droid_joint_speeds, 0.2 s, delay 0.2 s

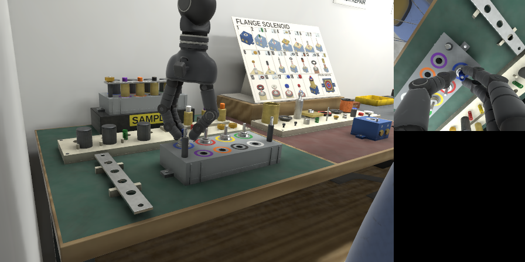R joints 114 14 -106 120 -69 13 158, 587 79 88, 4 3 -100, 79 61 5, 12, tips 0 -18 176, 15 16 178, -15 16 178. Torso joints 604. Base. Camera 55 386 268, 81 -51 -28, -52 -85 4

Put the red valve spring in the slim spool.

[0.03, 0.01, 0.03, 0.00, -0.02, 0.05, 0.00, 0.91, 0.000, 0.000, 0.000, 0.000, 0.000, 0.000, 0.000, 0.000, 0.000, 0.000, 0.000, 0.000, 0.00]
